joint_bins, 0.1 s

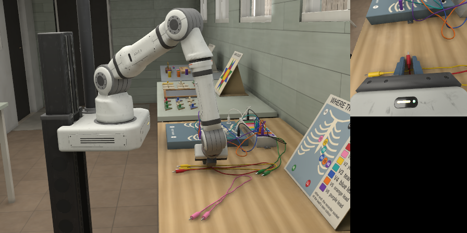R joints 35 56 113 44 60 10, 420 -92 815, -7 79 -61, 100 9 0, 21. Torso joints 542. Base. Camera 410 -1461 1312, -8 97 -23, 100 7 -3

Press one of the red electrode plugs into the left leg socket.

128 128 128 128 128 128 0 128 128 128 128
